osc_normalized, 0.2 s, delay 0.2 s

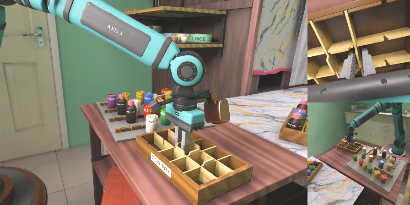R 664 -434 36, 0 0 -100, -7 100 0, 16. Camera 332 -891 347, 44 84 -31, 89 -46 2

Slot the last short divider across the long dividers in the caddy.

[0.016, 0.047, 0.248, 0.003, 0.003, 0.014, 0.57]
